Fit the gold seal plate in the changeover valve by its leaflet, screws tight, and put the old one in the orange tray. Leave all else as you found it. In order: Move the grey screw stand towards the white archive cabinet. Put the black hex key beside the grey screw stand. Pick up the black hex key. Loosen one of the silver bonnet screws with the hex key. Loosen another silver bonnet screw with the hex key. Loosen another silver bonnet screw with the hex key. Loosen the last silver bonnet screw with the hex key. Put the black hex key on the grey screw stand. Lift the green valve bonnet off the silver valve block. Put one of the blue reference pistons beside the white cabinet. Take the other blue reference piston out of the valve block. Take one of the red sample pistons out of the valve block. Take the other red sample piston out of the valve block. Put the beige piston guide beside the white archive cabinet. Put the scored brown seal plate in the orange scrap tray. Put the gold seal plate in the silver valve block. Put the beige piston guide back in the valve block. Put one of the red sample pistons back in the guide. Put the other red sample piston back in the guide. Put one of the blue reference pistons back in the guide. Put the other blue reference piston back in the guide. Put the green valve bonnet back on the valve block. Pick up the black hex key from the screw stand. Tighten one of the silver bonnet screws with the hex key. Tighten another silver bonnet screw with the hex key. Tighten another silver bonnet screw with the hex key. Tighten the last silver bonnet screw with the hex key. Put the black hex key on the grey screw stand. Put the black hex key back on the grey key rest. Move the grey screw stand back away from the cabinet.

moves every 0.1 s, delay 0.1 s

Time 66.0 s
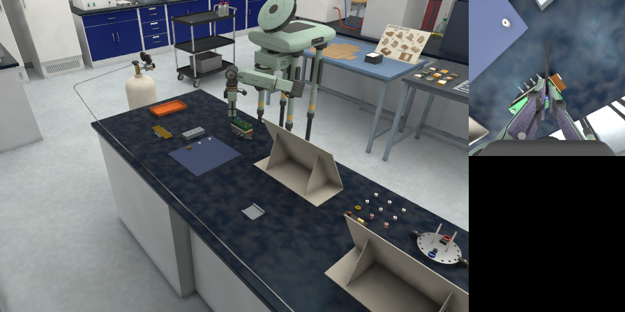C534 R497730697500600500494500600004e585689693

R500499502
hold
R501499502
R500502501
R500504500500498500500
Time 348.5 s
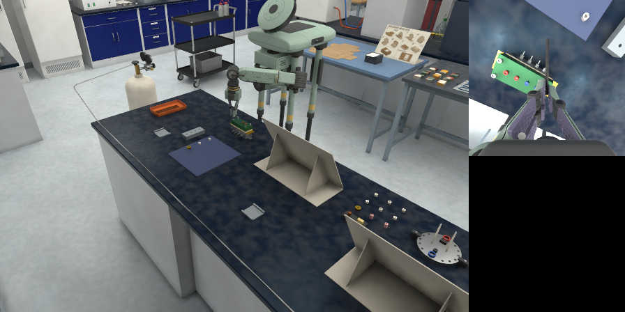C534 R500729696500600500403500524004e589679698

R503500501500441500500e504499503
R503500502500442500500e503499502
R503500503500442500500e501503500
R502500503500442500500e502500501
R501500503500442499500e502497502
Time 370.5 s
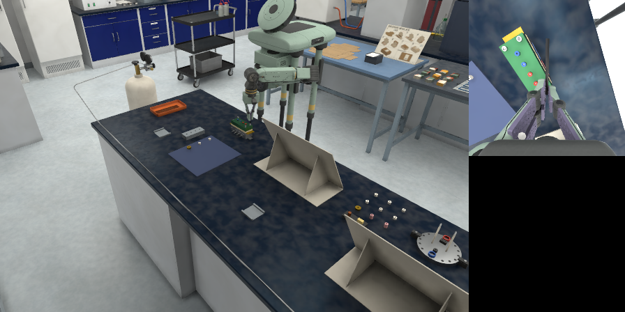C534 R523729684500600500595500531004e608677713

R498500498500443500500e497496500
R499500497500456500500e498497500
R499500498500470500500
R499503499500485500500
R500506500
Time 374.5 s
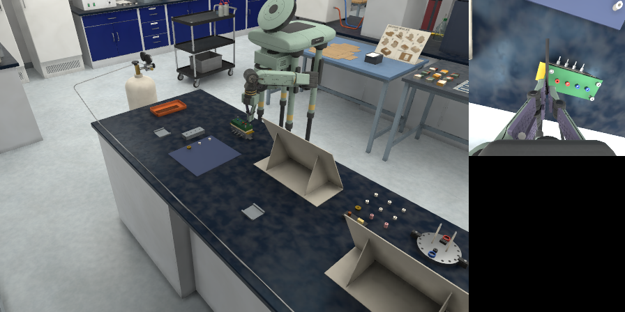C534 R523729681501600500412500547004e607684709

R504500500500443500500e502481512
R503499500500441500500e502490507
R503499501500441500500e503495505
R503500502500442500500e502501502
R502500503500441500500e503501503
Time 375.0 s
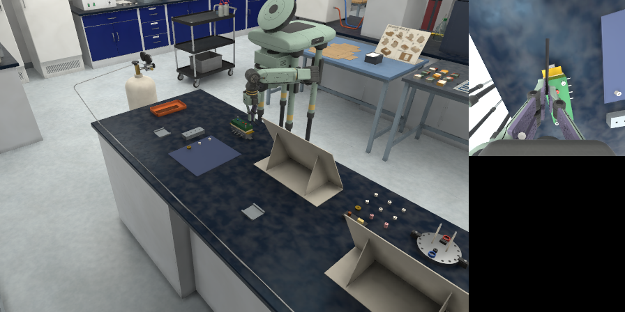C534 R525729681500600500415500447004e609678713

R502500503500441500500e502499503
R501500503500442500500e502500502
R500500503500441500500e501498502
R500500503500442500500e499500500
R499500503501442500500e500502499
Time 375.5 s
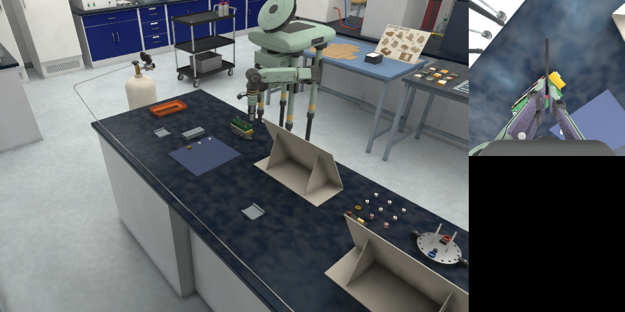C534 R526729683500600500506500400004e610677715

R498500503500441500500e499499500
R498500503500442499500e499499499
R498500502500442499500e498501497
R497500501500441500500e498500498
R496500500500441500500e498501497
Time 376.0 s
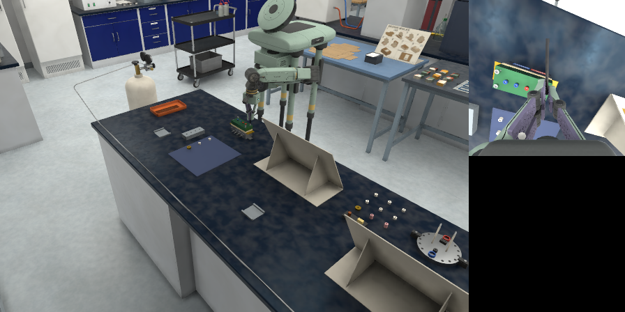C534 R525729684500600500590500457004e609678714

R496500500500441500500e498501497
R497500499500442500500e498500498
R497500499500441500500e497496500
R497500498500442500500e498501497
R498500498500444500500e498497499
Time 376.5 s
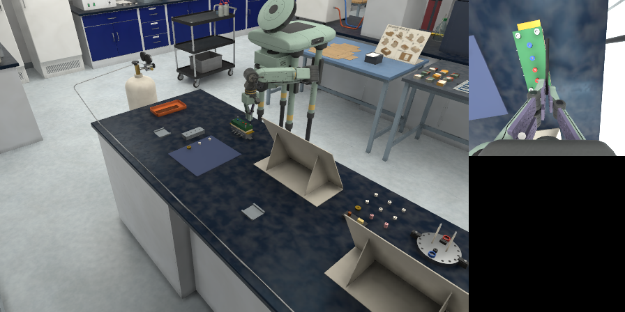C534 R523729684500600500581500559004e608677713

R499500498501456500500
R500500498500470500500e498497501
R500503499500484500500e500509496
R499506500e501514493
Re501509495
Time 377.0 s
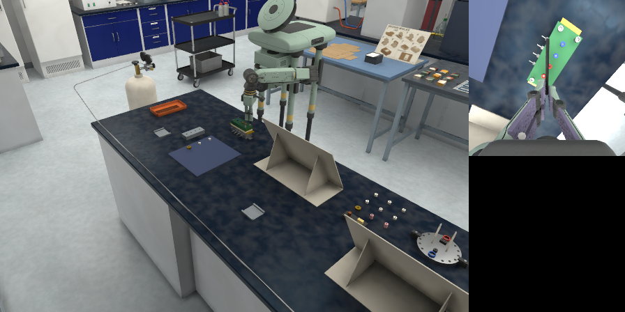C534 R522730683500600500534500594004e607677713

R500502501
hold
hold
R500501501501514500500
R501500502501529500500
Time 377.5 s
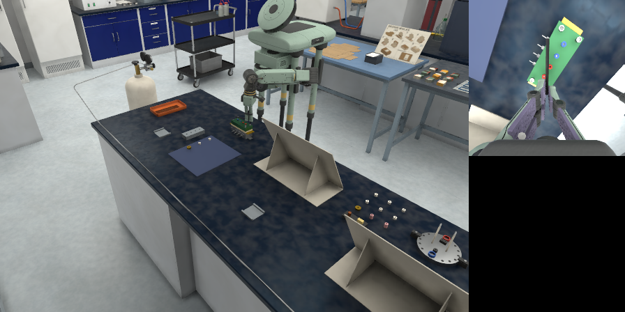C534 R522730683500600500536500593004e608679712

R501500503500545500500
R502500503500555501500
R503501503501561500500e502512497
R503501502501562500500e503501502
R503501501500562500500e503501502
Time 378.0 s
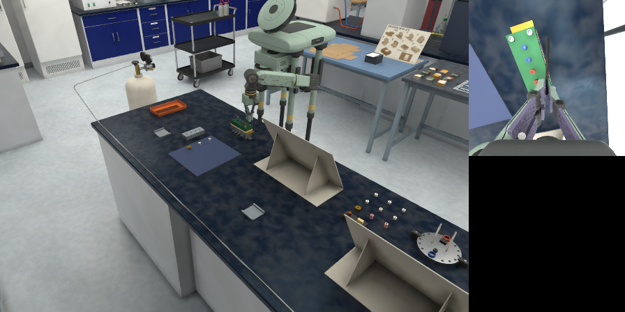C534 R523730684500600500596500529004e608687709

R503501500500561500500e503499503
R503501500501560500500e502503501
R503501499501561500500e502500502
R503501498501562500500e502501501
R502501498500561500500e501502500
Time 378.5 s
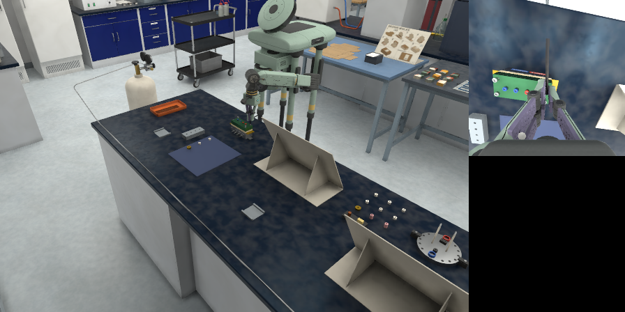C534 R525730684500600500568500426004e610687710

R501501497500561500500e500500500
R500501497500560500500e499501499
R500501497500561500500e499499500
R499501497500562500500e500501499
R498501497500562500500e498499498
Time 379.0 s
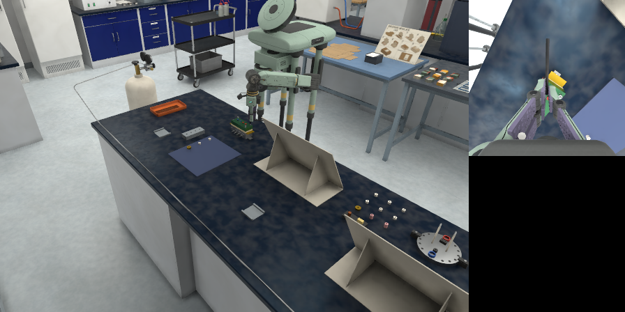C534 R526730682500600500464500407004e610687710

R497501498500561500500e498497499
R497501498500562500500e497501497
R496501499500562500500e497501497
R496501500501562500500e497503496
R496501501501562501500e498498499
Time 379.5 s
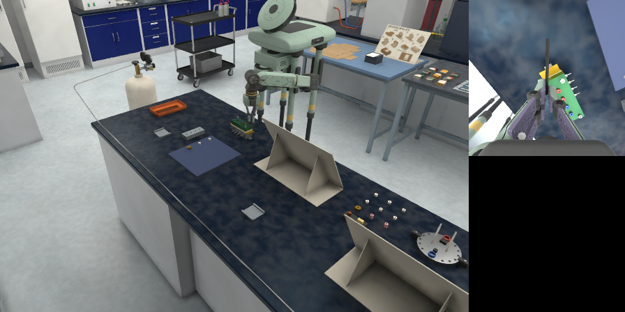C534 R524730681500600500400500491004e608687709

R496501502500561501500e498504497
R497501502500558500500e498513493
R498501502500545500500
R499500502501530500500
R499498501
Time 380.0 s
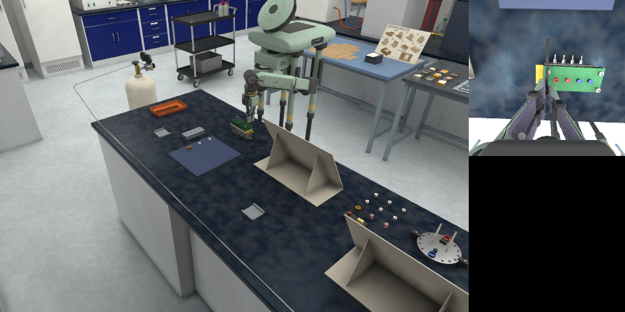C534 R523730681500600500437500577004e607691706

R500495501501498500500
R501495500500474500500
R502498499500454500500
R503500498500444500500e504475513
R504500499500442500500
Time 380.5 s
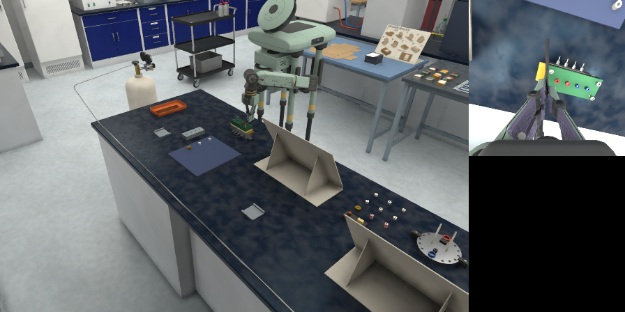C534 R523729681500600500413500549004e607688707

R504499500500441500500e504482512
R503500501500441500500
R503500501500442500500e502491507
R503500502500441500500e503493507
R503500502500441500500e503501503
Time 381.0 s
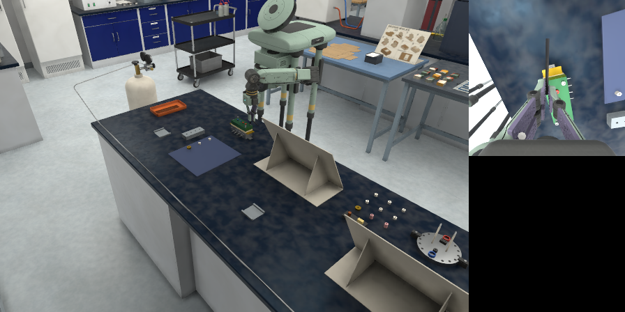C534 R525729681500600500416500446004e609678713

R502500503500443500500e502500502
R501500503500441500500e501500501
R500500503500442500500e501500501
R500500503500441500500e499497502
R499499503500442500500e500499501
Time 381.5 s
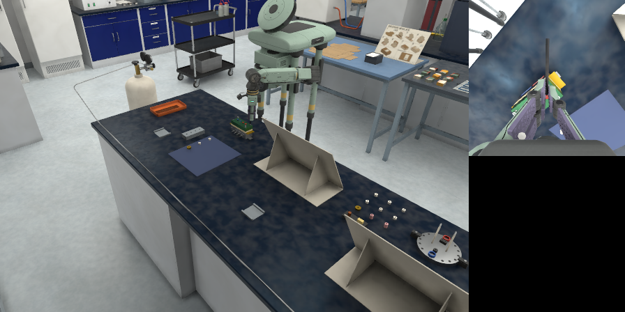C534 R525729683500600500507500400004e610678715

R498499503501443500500e499502498
R498500503501442500500e498500498
R498500502500441499500e498500498
R497500502500441499500e498500498
R496500501500442500500e497500497
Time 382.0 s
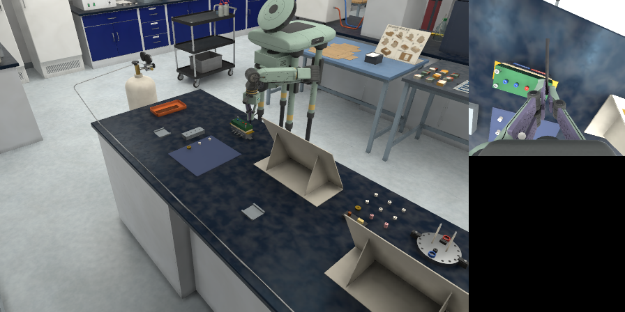C534 R525729684500600500591500458004e609677715

R496500499500442500500e497500497
R497500499500442500500e497499498
R497500498500441500500e498501497
R498500498500442500500e497497499
R498500498500445500500e498499499
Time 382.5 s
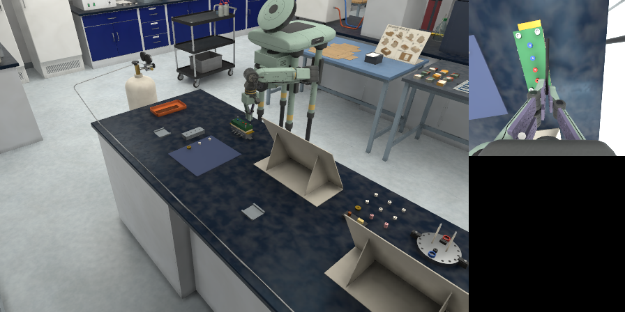C534 R523729684500600500581500559004e608677713

R499500498500455500500e498505496
R499500498500469500500
R499504499501484500500
R500506500
R500505500500499500500
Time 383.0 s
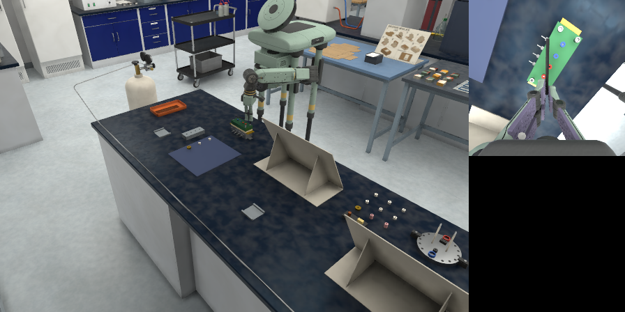C534 R522730683500600500534500594004e607677713

hold
hold
R500501501500514500500
R501501502500529500500
R501500503501545500500e503523491
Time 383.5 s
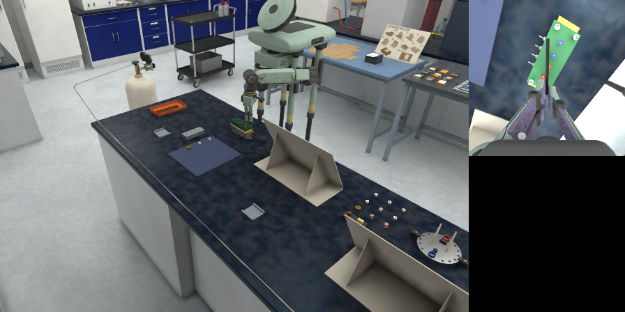C534 R522730683500600500546500589004e607678712

R502500503501555500500
R503501503501561500500e502518494
R503501502500562501500e503510499
R503501501500562501500e504501503
R503501501501562500500e503501502
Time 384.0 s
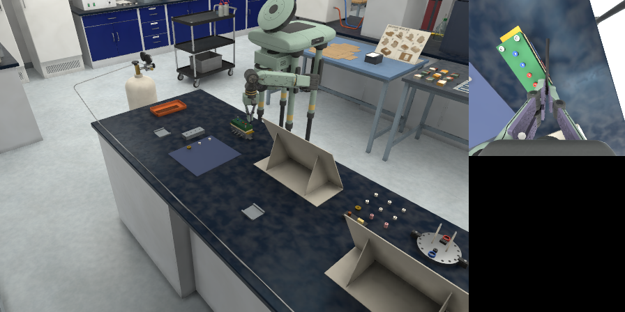C534 R524731684500600500600500507004e609687709

R503501500500562500500e502501502
R503501499500560500500e502500502
R503501498501562500500e501503500
R502501498501561500500e500499501
R501501497500561500500e500503499
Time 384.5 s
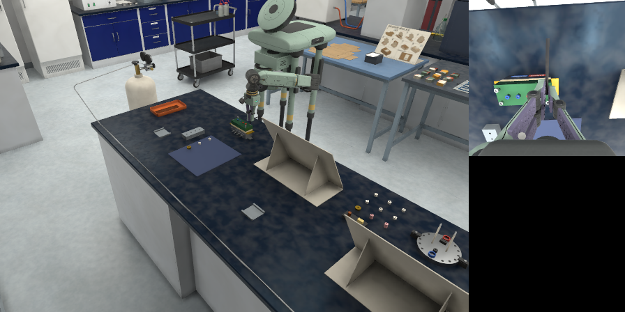C534 R525731683500600500550500414004e610687710

R500501497500562500500e500498500
R499501497500561500500e499499499
R499501497500561500500e499500499
R498501498500562500500e498498499
R497501498500560500500e498502497
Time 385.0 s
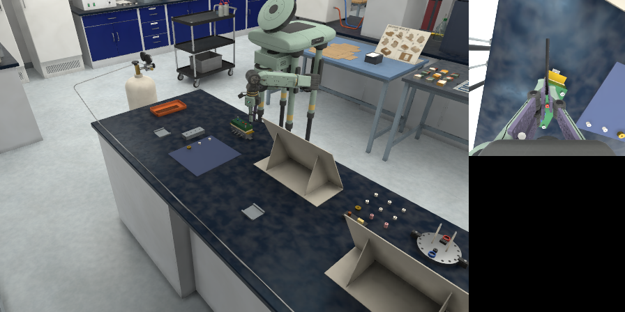C534 R525731682500600500443500418004e610687710

R497501499500560501500e498499499
R496501499501562501500e498505496
R496501500501561500500e497500497
R496501501500561500500e497498498
R496501502500561501500e498498499
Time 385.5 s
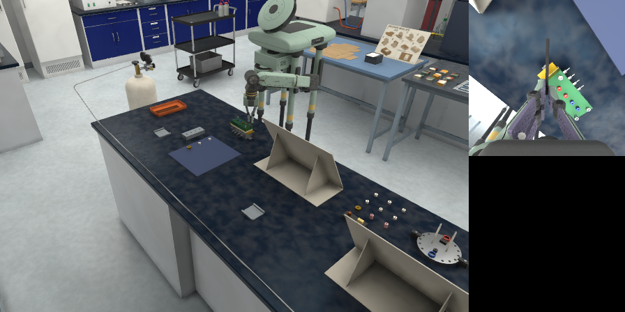C534 R524731681500600500401500514004e608687709

R497501502500559501500e498507496
R497501502501545500500
R498500502500531500500
R499498502
R500495501500498500500
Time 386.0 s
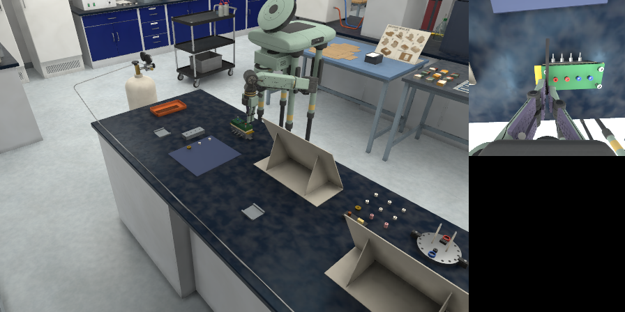C534 R523731681500600500442500582004e607690707

R501495500501474500500
R502497499501453500500
R503500498500443500500e504476513
R504500498500442500500e504481512
R504500500500442500500e503484511
